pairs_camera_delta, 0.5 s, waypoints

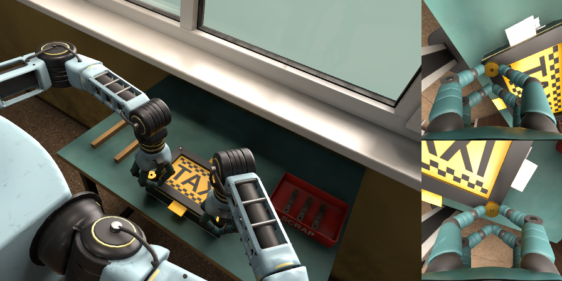R 22 203 719, -10 69 71, 98 19 -5, 18, tips 18 -17 129, 19 18 130, -19 5 126, -19 -5 126. L -151 104 792, -10 69 72, 85 -31 42, 19, tips 19 17 130, 19 -18 130, -19 -4 126, -19 6 126. Base. Camera 731, 10 -69 -72

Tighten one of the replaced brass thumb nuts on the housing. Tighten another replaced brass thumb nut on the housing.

R: position x=-16 y=-13 z=+9 rotation rx=-7.1 ry=+51.8 rz=+53.2 grip=-15 thumb thumb_x=+1 thumb_y=+22 thumb_z=-10 index index_x=+0 index_y=-36 index_z=-20 middle middle_x=+0 middle_y=-21 middle_z=-14 ring ring_x=+0 ring_y=+21 ring_z=-14 | L: position x=-22 y=-3 z=-1 rotation rx=-7.2 ry=+51.5 rz=+53.2 grip=-15 thumb thumb_x=+0 thumb_y=-19 thumb_z=-8 index index_x=+0 index_y=+30 index_z=-16 middle middle_x=+0 middle_y=+16 middle_z=-10 ring ring_x=+0 ring_y=-16 ring_z=-9 | base forward=+0 left=+0 turn_left=+0.0
